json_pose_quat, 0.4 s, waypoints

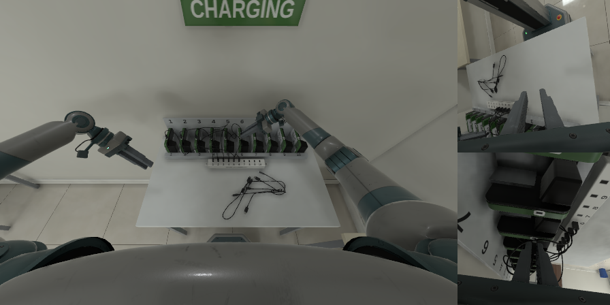R 693 -81 140, 0 71 -71, -100 1 0, 11. L 453 353 221, -15 -55 -82, 0 83 -55, 27. Base. Head 0 56. Camera 127 2 803, 56 0 -83, 0 -100 0
{"right": {"position": [0.693, -0.081, 0.140], "rotation": [0.271, -0.650, 0.656, 0.270], "gripper": 0.011}, "left": {"position": [0.453, 0.353, 0.221], "rotation": [0.072, -0.024, -0.954, 0.289], "gripper": 0.027}, "base": [0.000, 0.000, 0.000], "head": [-0.002, 0.977]}

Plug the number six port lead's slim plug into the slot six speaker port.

{"right": {"position": [0.694, -0.079, 0.132], "rotation": [0.273, -0.652, 0.655, 0.268], "gripper": 0.000}}
